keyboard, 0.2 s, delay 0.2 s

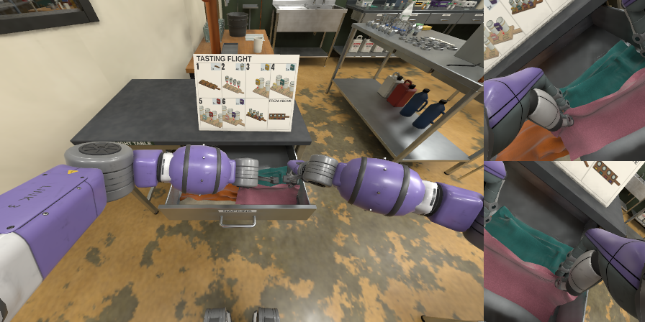R 185 530 339, 0 100 -5, 0 5 100, 0, tips 15 34 124, 21 47 124, 4 45 124, -13 47 121. L 23 536 338, 0 100 -5, 1 -5 -100, 0, tips 15 -36 125, 22 -50 125, 5 -48 126, -12 -47 122. Base. Head 0 50. Camera 1330, 0 76 64, 100 0 0

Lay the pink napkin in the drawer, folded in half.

R> f8 w11 L> f6 w9
